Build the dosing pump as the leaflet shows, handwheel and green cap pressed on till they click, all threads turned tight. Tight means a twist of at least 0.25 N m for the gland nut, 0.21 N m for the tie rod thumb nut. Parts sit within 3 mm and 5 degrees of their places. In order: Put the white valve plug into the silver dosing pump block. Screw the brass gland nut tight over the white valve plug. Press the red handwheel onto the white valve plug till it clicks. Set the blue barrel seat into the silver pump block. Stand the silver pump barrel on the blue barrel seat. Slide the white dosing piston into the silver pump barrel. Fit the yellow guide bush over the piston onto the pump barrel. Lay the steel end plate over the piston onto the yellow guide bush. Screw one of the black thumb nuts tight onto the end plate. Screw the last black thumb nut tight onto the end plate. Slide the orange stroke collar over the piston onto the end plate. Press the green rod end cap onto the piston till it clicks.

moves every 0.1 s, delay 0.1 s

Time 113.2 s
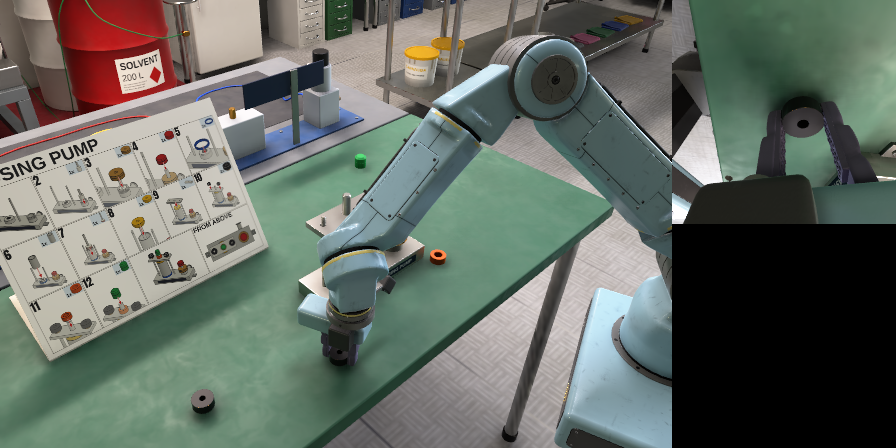C537 R506672393499600500409499542030e563569419

hold
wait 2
R500482500
R500463500
R500448500
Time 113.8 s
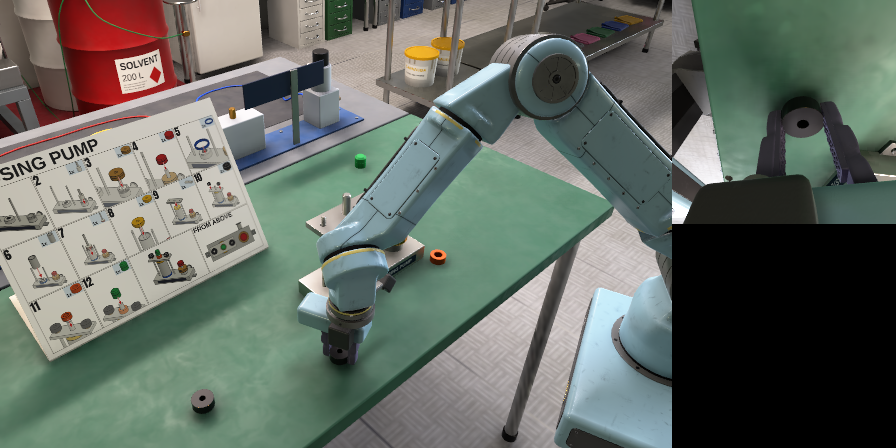C537 R505669393499600500409499542030e565567419

R499443502500498499500
R499440508500491499500
R498444517500481500500
R497454526499472500500
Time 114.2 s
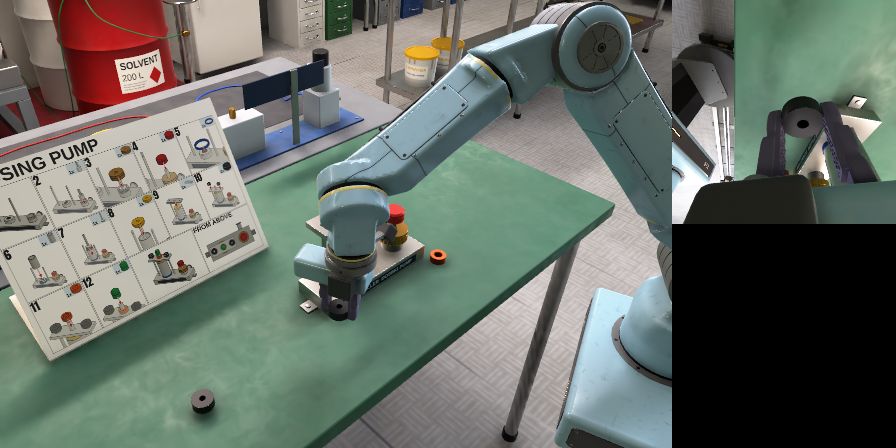C537 R505645394499600500407499536030e575558419

R496469531499465499500e509499523
R494479534500461500500e504504526
R493486536500460500500
R493490535500460500500
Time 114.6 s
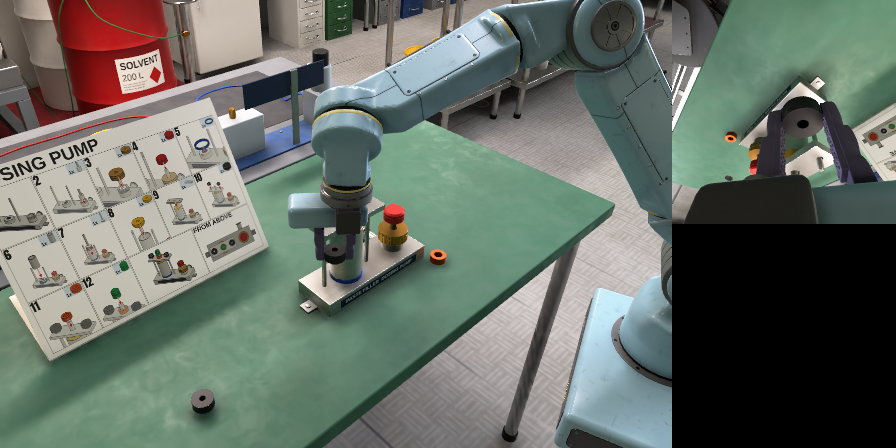C537 R503629407499600500401499487030e580556428

R492493535500460500500
R491495535500460500500
R491496533500460500500
R491500529500464500500
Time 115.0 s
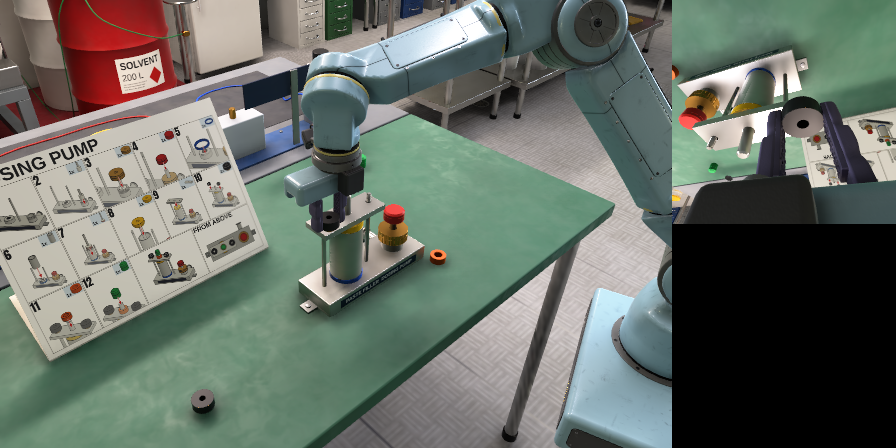C537 R500626422499600499426499433030e579560437

R493503524500470501500e495512519
R496503514500482501500e497509514
R499501506500494500500e499503505
hold
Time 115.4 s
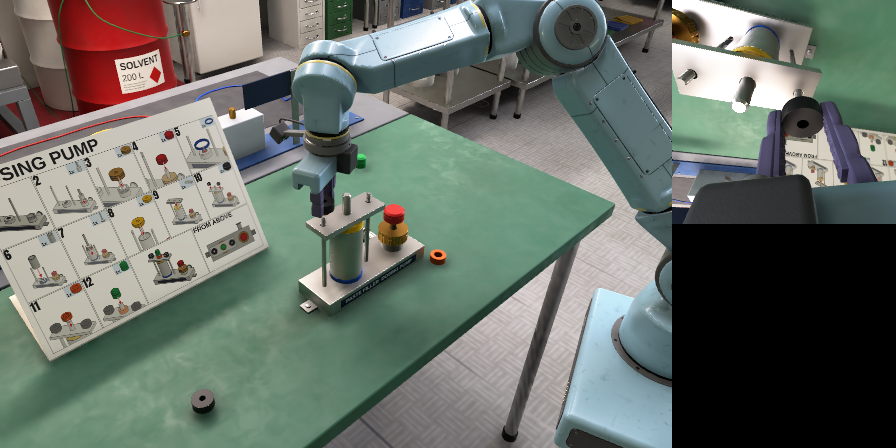C537 R497626433499600499461499408030e578564445

hold
R500501500
hold
hold
R500500499
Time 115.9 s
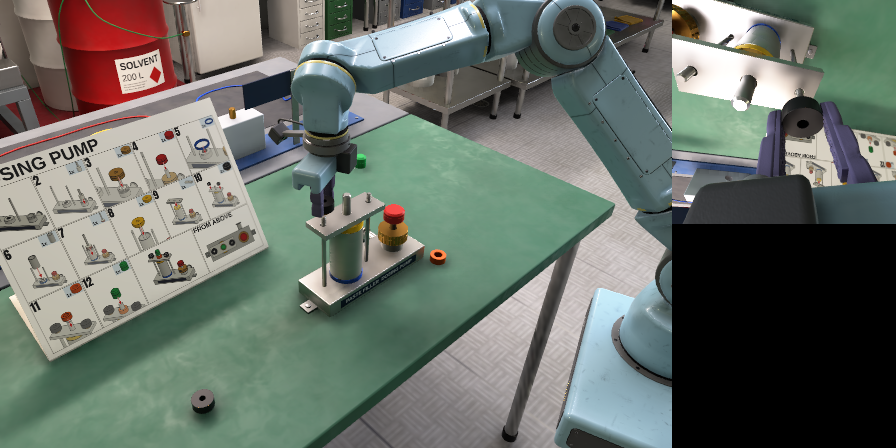C537 R497626433499600499461499408030e577564445

hold
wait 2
R500506500
R500511500
R499513500
